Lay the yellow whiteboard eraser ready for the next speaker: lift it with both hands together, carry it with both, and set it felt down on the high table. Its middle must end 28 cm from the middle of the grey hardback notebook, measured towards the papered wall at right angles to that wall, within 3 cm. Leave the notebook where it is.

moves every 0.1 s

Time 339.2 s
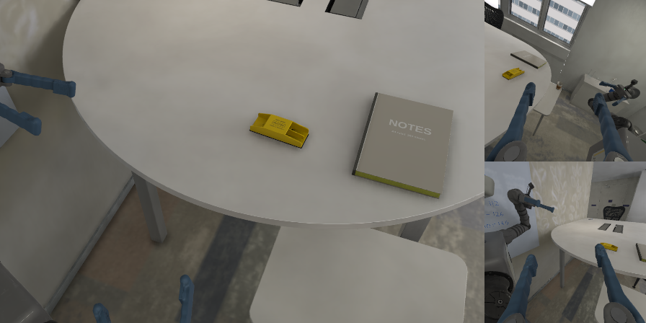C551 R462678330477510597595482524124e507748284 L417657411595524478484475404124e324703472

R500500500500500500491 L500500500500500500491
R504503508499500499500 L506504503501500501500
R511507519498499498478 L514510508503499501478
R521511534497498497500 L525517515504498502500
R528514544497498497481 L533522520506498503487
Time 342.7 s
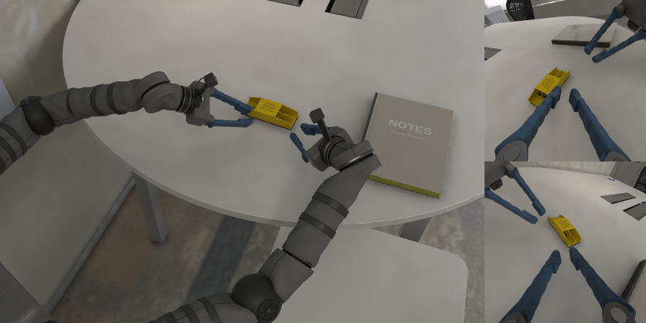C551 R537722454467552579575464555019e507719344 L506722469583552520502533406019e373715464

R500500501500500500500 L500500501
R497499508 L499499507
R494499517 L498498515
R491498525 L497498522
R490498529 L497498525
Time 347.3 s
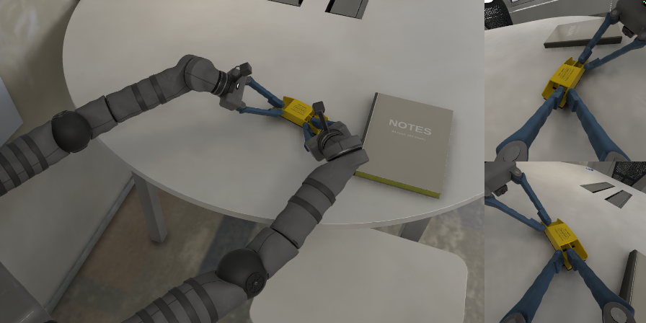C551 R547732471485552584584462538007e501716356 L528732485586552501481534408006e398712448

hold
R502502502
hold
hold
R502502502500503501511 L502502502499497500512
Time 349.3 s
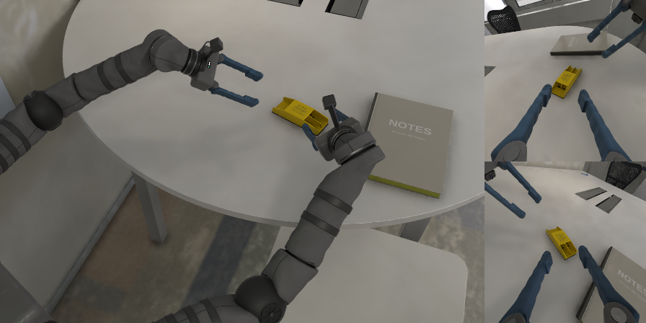C551 R548710452487551585585462536058e509716342 L510710481586551504484534407066e380707461

R498495489500500501540 L490495495499500500540
R499500498500499501540 L497499498499501501540
R500501500500500500540 L500500500499501501526
R500500500500500500539
R500500500500500500500 L500500500500500500500
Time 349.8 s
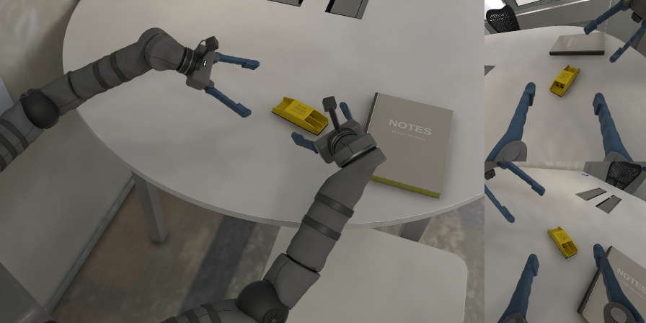C551 R548709451487551585585462536123e510717339 L509709480585552503483533407124e377707463

hold
R500500500
hold
hold
hold
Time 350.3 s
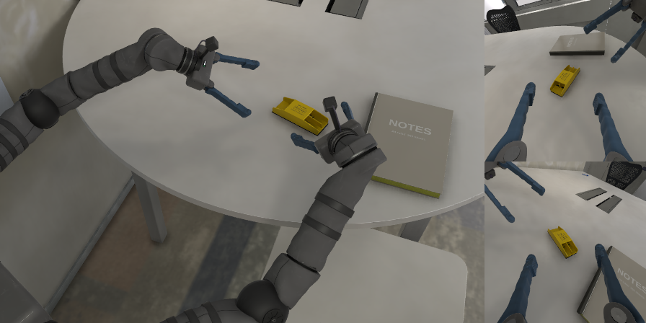C551 R548709451487551585585462536124e510717340 L509709480585552503483533407124e377707463

hold
hold
hold
hold
hold
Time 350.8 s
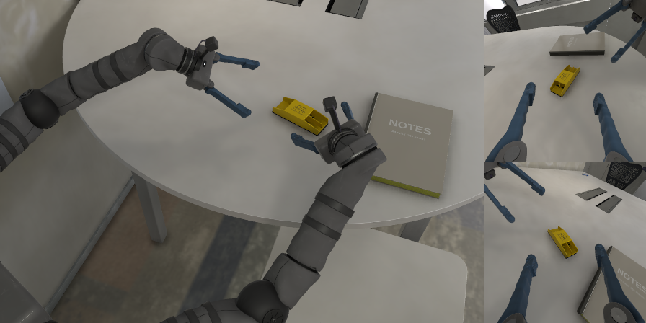C551 R548709451487551585585462536124e510717340 L509709480585552503483533407124e377707463

done
